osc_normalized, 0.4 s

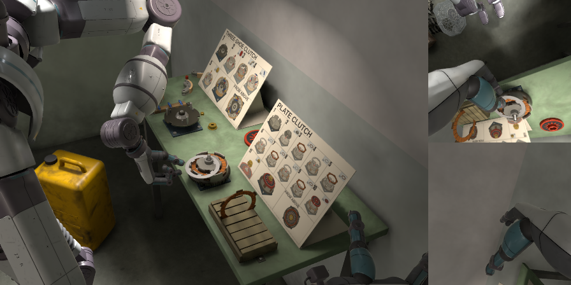R 700 -600 1232, 66 74 11, 74 -62 -24, 119, tips 21 -14 152, 30 130 154, 6 130 155. L 431 47 921, 91 18 -36, 31 25 92, 3, tips 21 -41 154, 24 -75 155, 9 -54 93. Camera 264 -1004 1827, 21 77 -61, 96 -26 0

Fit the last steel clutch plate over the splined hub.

[0.000, 0.000, 0.000, 0.000, 0.000, 0.000, -1.00, 0.000, 0.000, 0.000, 0.000, 0.000, 0.000, 0.000, 0.000, 0.000, 0.035, -0.001, -0.121, 0.018, -0.190, -0.019, 0.95, 0.000, 0.000, 0.000, 0.000, 0.000, 0.000, 0.000, 0.000, 0.000]
